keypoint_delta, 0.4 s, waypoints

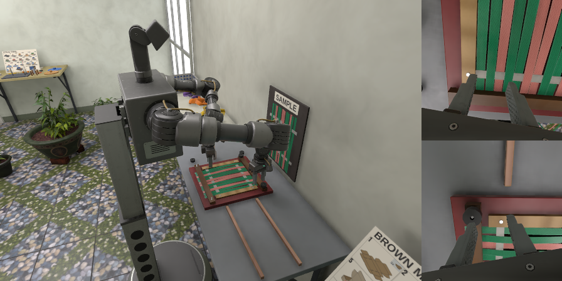R 226 817 971, 0 100 0, -86 0 -52, 44. L -27 817 1134, 0 100 0, 16 0 -99, 44. Base. Camera 908, -1 51 86, 100 3 0

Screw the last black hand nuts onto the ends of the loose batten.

R500500501500500499500500500 L501500501499501499499501499 B500500501
